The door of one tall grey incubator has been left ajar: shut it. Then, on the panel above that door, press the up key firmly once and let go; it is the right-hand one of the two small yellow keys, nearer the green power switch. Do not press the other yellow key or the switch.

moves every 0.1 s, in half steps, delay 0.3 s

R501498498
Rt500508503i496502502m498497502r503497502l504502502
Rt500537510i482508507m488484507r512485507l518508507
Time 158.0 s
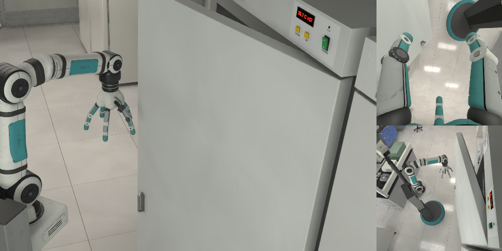C530 R444750677500600500409500542158t500410647i585472647m553573647r447573647l415472647e383672597

Rt500569507i461516510m475467510r526467510l538517510
Rt500589489i451520507m468457507r533459507l548521507
Rt500575476i455517502m471461502r530462502l544519502
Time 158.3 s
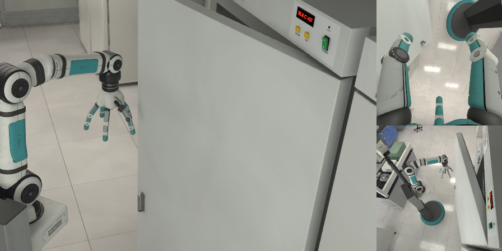C530 R444750677500600500409500542157t500415649i583473648m552571648r449571648l417473648e383672597

Rt500543479i473510499m483476499r518477499l527512499
Ri492503499m495493499r505494499l508504499
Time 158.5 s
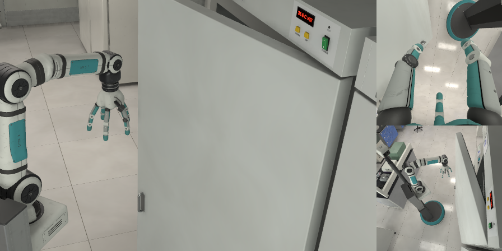C530 R444750677500600500409500542094t500462657i561483655m537552655r464552655l439483655e383672597

Rt500506496i498501499m499498499r501498499l503501499
Rt500496502i491502491m495493491r505492491l510501491
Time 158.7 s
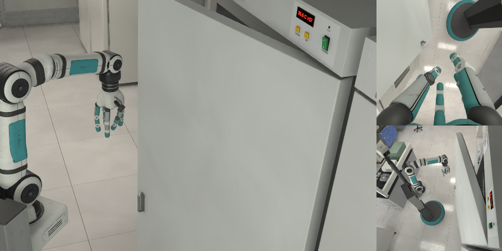C530 R444750677500600500409500542038t500513640i534493657m519528657r482529657l465495657e383672597

Rt500487508i493499474m497495475r502493474l508497475
Rt500481512i500496458m501501458r500496459l501494458
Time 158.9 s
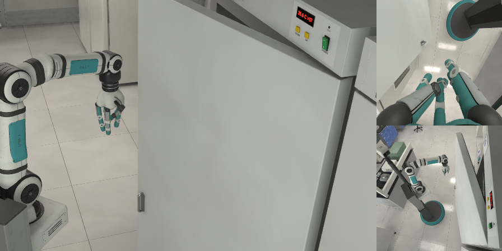C530 R444750677500600500409500542036t500521634i528495656m516523656r485525656l471498656e383672597

Rt500480512i505495466m503505465r495506463l495494465
Rt500489507i508496482m502506477l492496478
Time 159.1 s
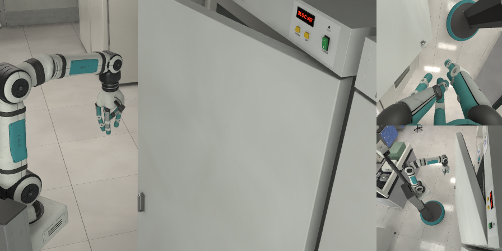C530 R444750677500600500409500542021t500519636i518497645m511515646r490516646l482499646e383672597

Rt500493504r497505494l494498493
Rt500497501i504499497m502503497r498503497l496498497
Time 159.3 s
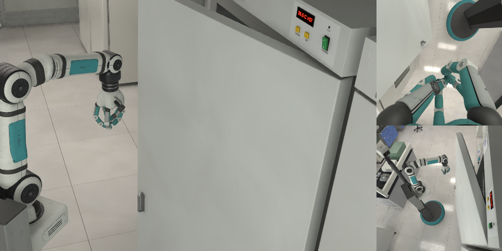C530 R444750677500600500409500542019t500512640i519495622m513516624r487515624l482495622e383672597

Ri502499496r499501498l498499499
R501496498m501501499
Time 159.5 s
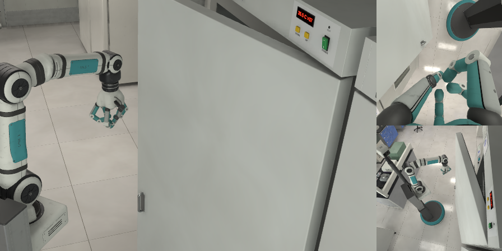C530 R444750677500600500409500542019t500503645i523493612m514520610r485520610l477493610e383672597

R501484498e500484500
R501468496e500466500
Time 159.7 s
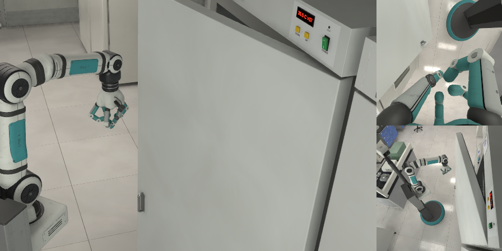C530 R444750677500600500409500542019t500501646i525492611m515521609r484521609l475492609e383672597

R501454496e500456500
R499446497e499456497
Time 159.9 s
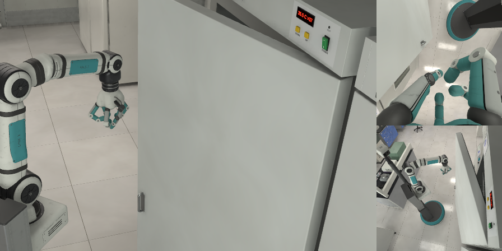C530 R444750677500600500409500542020t500500647i526491608m516522609r484522608l474492608e383671597

R501446498e498458499
R501454498e500458500
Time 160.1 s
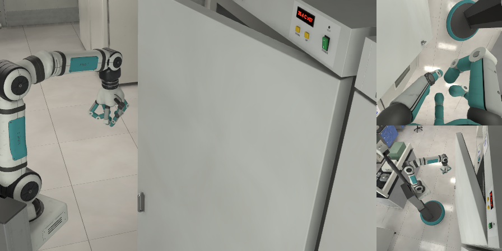C530 R445744677500600500409500542020t500500647i526491608m516522608r484522608l474492608e383666597

R501458496e500458500
R499458497e500458500
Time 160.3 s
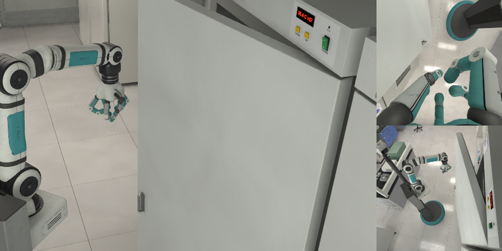C530 R444738677500600500409500542020t500500647i526491608m516522608r484522608l474492608e383662597

R499458497e500458500
R501460498e500458500
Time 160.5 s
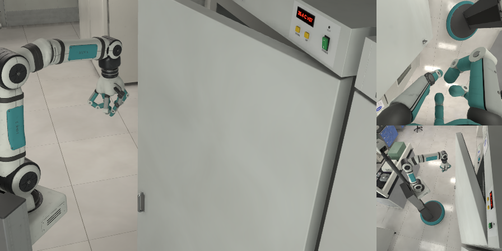C530 R444734677500600500409500542020t500500647i526491608m516522608r484522608l474492608e383657597

R501460496e500458500
R501468496e502458501
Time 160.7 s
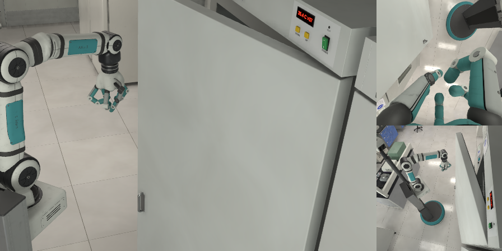C530 R444729677500600500409500542020t500500647i526491608m516522608r484522608l474492608e383653597

R501480498e502470501
R501494498
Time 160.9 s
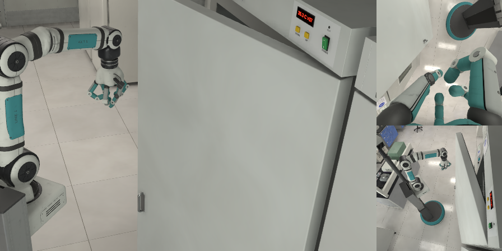C530 R444726677500600500409500542020t500500647i526491608m516522608r484522608l474492608e383648597

hold
hold
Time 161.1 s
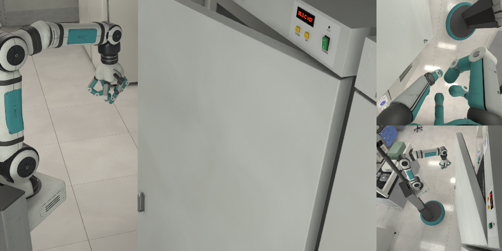C530 R444723676500600500409500542020t500500647i526491608m516522608r484522608l474492608e383645597

hold
R504494495
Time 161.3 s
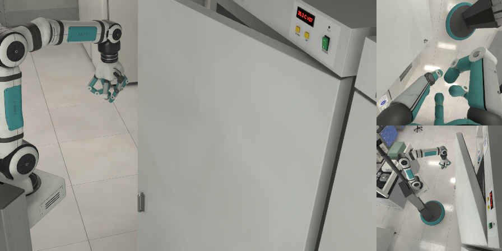C530 R444723677500600500409500542020t500500647i526491608m516522608r484522608l474492608e383645597

R516482485507506498500
R533468469515512499500
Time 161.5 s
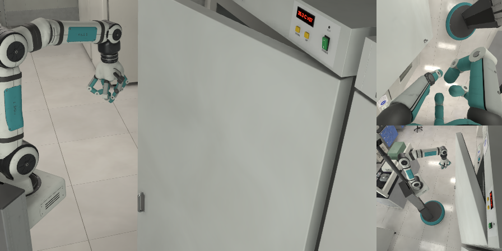C530 R444723677500600500409500542020t500500647i526491608m516522608r484522608l474492608e383645597

R546452451522518499500
R556442442525520496500
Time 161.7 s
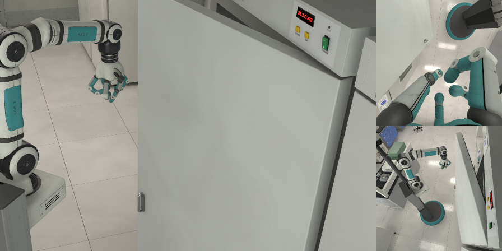C530 R447721675501600503410499544020t500500647i526491608m516522608r484522608l474492608e382645596

R560436437527522495500
R561436437527524495500
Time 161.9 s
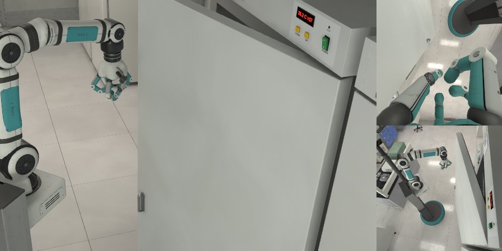C530 R450717672501600509413496549020t500500647i526491608m516522608r484522608l474492608e380645593

R561434437529526498500
R562434436529524498500
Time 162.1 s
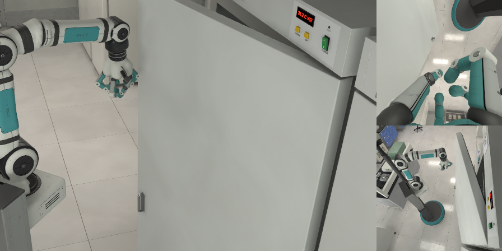C530 R459708664504597522418491556020t500500647i526491608m516522608r484522608l474492608e376645589

R562436436527524495500
R561436437527524495500
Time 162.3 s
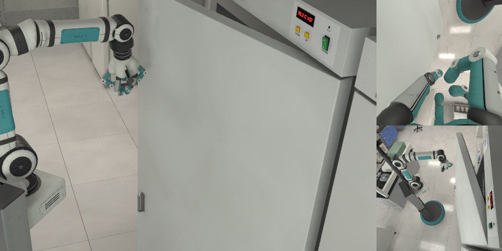C530 R465701657507595532424485563020t500500647i526491608m516522608r484522608l474492608e372645589

R561436437529524496500
R563436438529524498500
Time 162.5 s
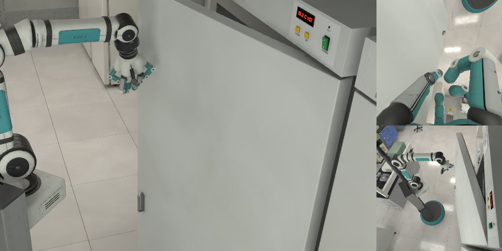C530 R472694651512591541429479567020t500500647i526491608m516522608r484522608l474492608e370645589

R565436439527526497500
R566436441527526495500
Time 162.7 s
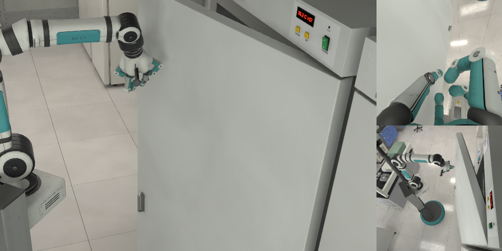C530 R477689646516587547433474570020t500500647i526491608m516522608r484522608l474492608e370645591

R566436443529524496500
R568438444529524496500
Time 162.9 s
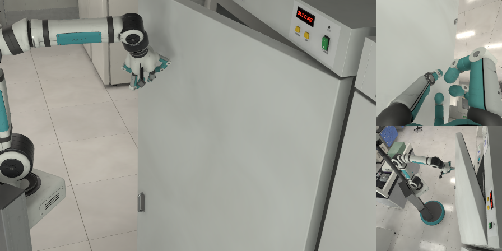C530 R484682640521582554440467573020t500500647i526491608m516522608r484522608l474492608e371645592

R571438447529524496500
R573440452529526496500
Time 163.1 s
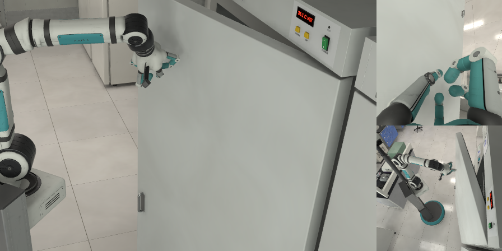C530 R491675634527575560446460574020t500500647i526491608m516522608r484522608l474492608e374645593

R574444461527524497500
R571452471525522496500
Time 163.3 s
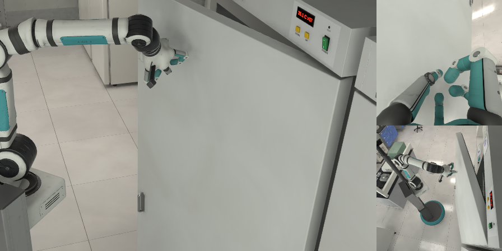C530 R499668628533568565452453574020t500500647i526491608m516522608r484522608l474492608e379645594

R562466489518516496500
R550478503513512499500
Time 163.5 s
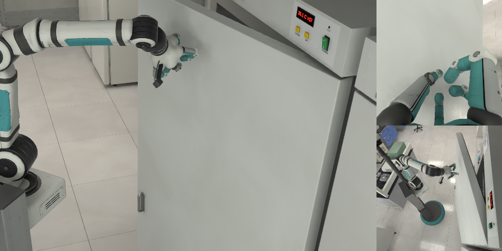C530 R507661624540561569458445573020t500500647i526491608m516522608r484522608l474492608e383645593

R542490518507506498500
R539496527
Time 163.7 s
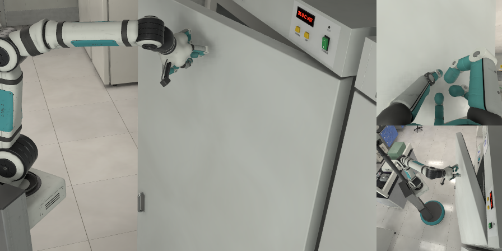C530 R514657622545555570462441571020t500500647i526491608m516522608r484522608l474492608e388645592

R545498534
R558498540
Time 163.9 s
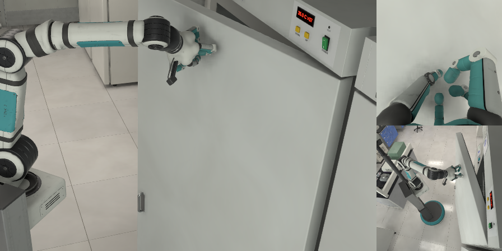C530 R519656623546553571464439570020t500500646i526491608m516522608r484522608l475492608e391645592

R561500542
R560502539
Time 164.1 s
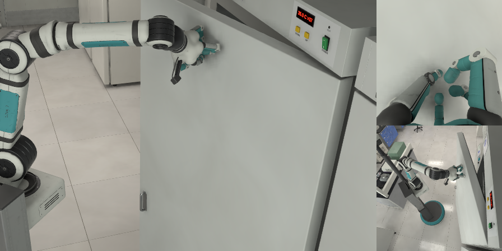C530 R524656627547553571464438570020t500499647i526491608m516522608r484522608l476491607e395646592

R557502536l498502501
R550500531l498501501
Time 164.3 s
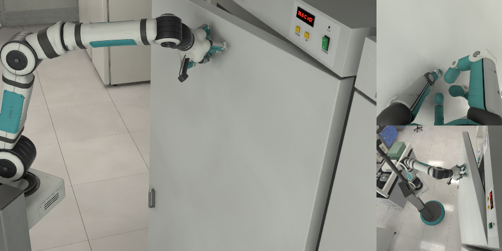C530 R528656630547553571464438570020t500499647i526491608m516522608r484522608l476491607e401647592

R540500523l499501501
R532498518l500499500
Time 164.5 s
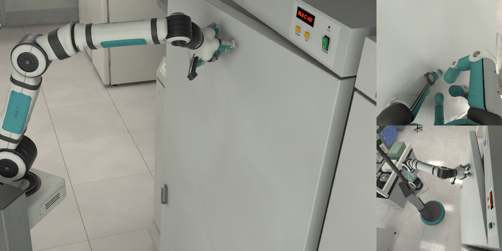C530 R535656633547553571464438570020t500500647i526491608m516522608r484522608l474491608e407649593

R523498513l501500500
R518498509
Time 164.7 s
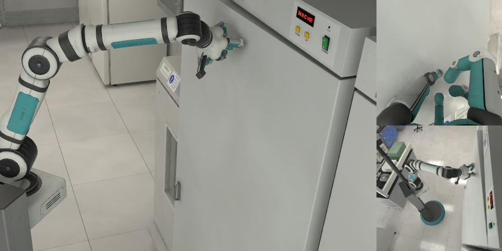C530 R540656636547553571464439570020t500500647i526491608m516522608r484522608l474492609e412650593

hold
Rl499500500
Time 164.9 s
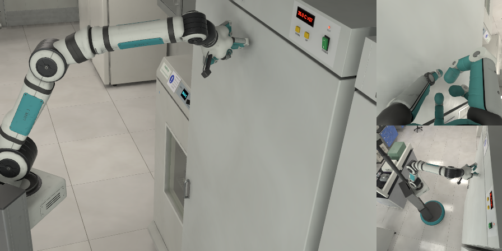C530 R543656638547553571464439570020t500500647i526491608m516522608r484522608l474492609e416652594

hold
hold
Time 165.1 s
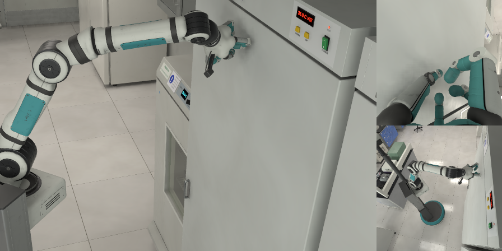C530 R544656638548553570464439570020t500500647i526491608m516522608r484522608l475492608e417652594

R487494484501504498500
R471486462505508493500
R462474435508514490500
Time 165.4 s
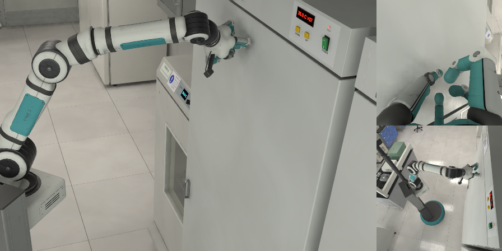C530 R544656638548552570464439570020t500500647i526491608m516522608r484522608l475492608e417652594

R465464415509518486500
R480456405510520484500
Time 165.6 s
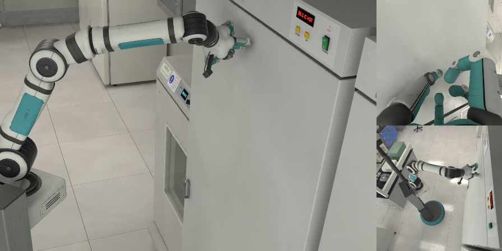C530 R542655635551550570465438570020t500500647i526491608m516522608r484522608l474492608e411650593

R495454404510522484500
R507454405509524486500
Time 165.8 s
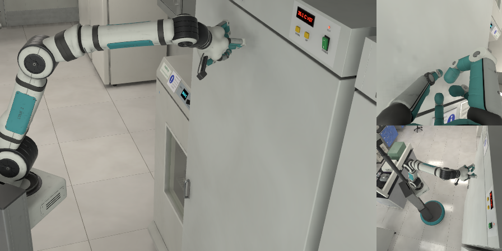C530 R538650623560543567467437570020t500500647i526491608m516522608r484522608l474492608e404648591

R516452406510522484500
R521452408510522484500
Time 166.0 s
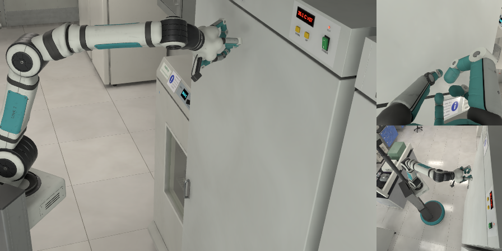C530 R539645613568537563469436571020t500500647i526491608m516522608r484522608l474492608e400647590

R525452409510524484500
R529452410511524483500
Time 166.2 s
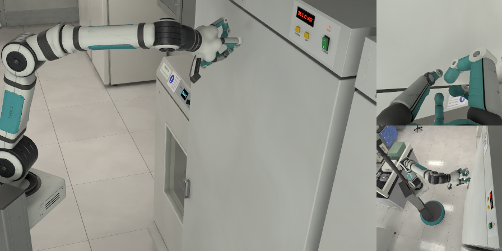C530 R540641605573533560471435571020t500500647i526491608m516522608r484522608l474492608e399647589

R531452411511522483500
R534452413512522485500
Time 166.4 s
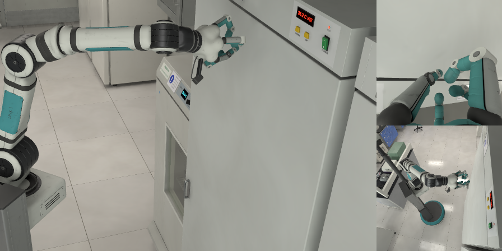C530 R544634592581525553474434570020t500500647i526491608m516522608r484522608l474492608e399647588

R538450414513524483500
R539450416511524483500
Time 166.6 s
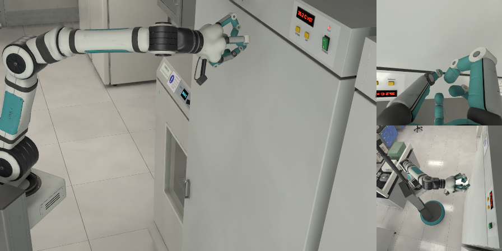C530 R547630585585519549475433570020t500500647i526491608m516522608r484522608l474492608e401647586

R539452418511524483500
R539454423510522484500
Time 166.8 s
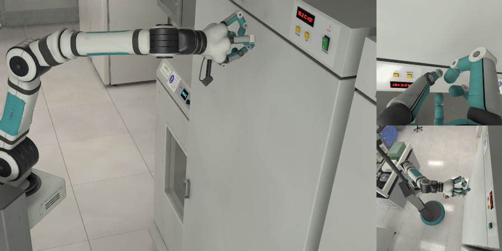C530 R551625575590512543477431569020t500500647i526491608m516522608r484522608l474492608e405648584

R538458431509520486500
R533466446509516488500
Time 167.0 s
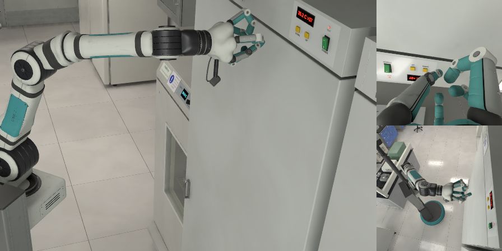C530 R557619564594504533479430568020t500500647i526491608m516522608r484522608l474492608e409650582

R522476463506512489500
R510486484
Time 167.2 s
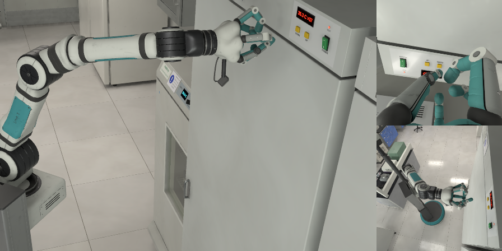C530 R560615558596500529480429567020t500500647i526491608m516522608r484522608l474492608e414652579

hold
R497498503
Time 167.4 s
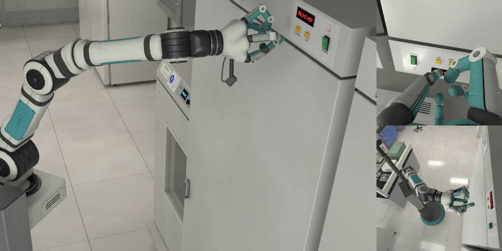C530 R564613553597496524481428566020t500500647i526491608m516522608r484522608l474492608e417654577

hold
R497498501500502500500
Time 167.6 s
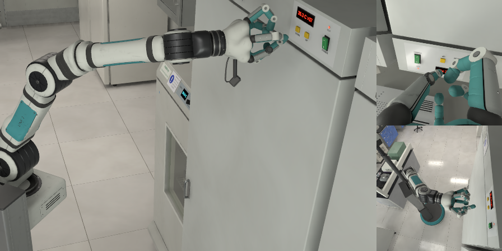C530 R564612553597495524480428566020t500500647i526491608m516522608r484522608l474492608e417654577

hold
R507498509
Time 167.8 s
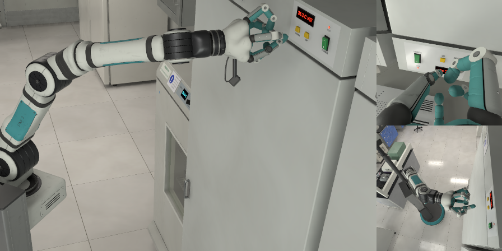C530 R564612552597495523480428566020t500500647i526491608m516522608r484522608l474492608e417654577

R528500517
R541500522
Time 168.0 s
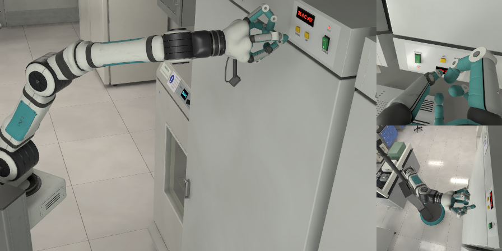C530 R564612552597495523481428566020t500500647i526491608m516522608r484522608l474492608e417654577

R543500522
R534500519
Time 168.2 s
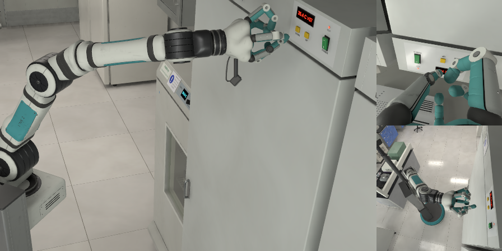C530 R567612554597495523481428566020t500500647i526491608m516522608r484522608l474492608e420656577

R523498513
R513496511
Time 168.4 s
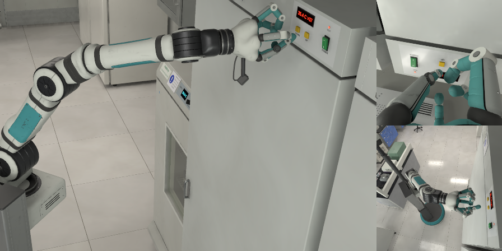C530 R572612556597496523481428566020t500500647i526491608m516522608r484522608l474492608e425659576

R510496508
R509498505
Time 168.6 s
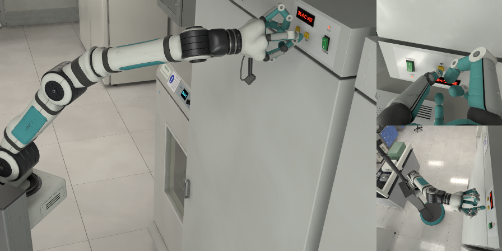C530 R575613557597496523481428566020t500500647i526491608m516522608r484522608l474492608e428661575

R511500506
R510500508
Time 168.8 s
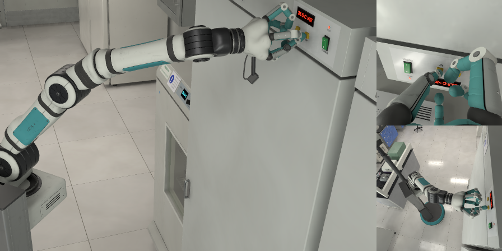C530 R576612558597495523481428566020t500500647i526491608m516522608r484522608l474492608e430662575

hold
Rt500497502
